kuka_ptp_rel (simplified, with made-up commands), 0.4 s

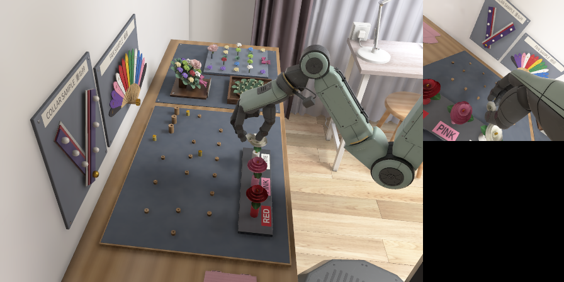R joints -3 2 136 15 -100 -15, 502 90 170, 4 2 -100, 90 42 4, 23, tips 19 34 149, 31 76 150, 8 76 150, -13 51 69. Torso joints 637. Base. Camera 205 868 809, 37 -68 -63, -86 -50 4

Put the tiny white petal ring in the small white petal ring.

PTP_REL {A1 9.61, A2 0.16, A3 0.25, A4 4.93, A5 -1.68, A6 -5.12}
GRIP(8.3)
